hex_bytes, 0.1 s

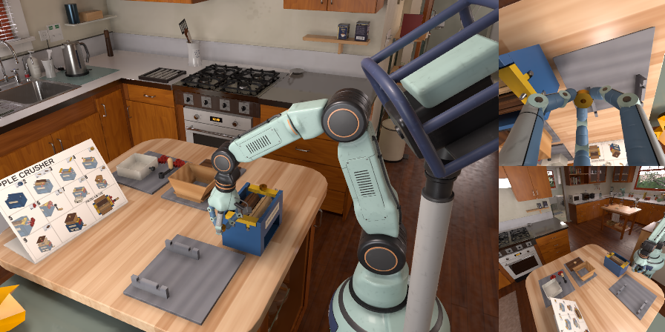R -93 756 938, -11 99 4, -94 -9 -34, 24, tips 0 -18 146, 19 11 146, -17 10 146. Base. Camera 1845, -1 50 87, 100 1 0

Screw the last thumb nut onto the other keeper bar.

7BF7967AF81D827627EF9800800800800800800800800800800800800
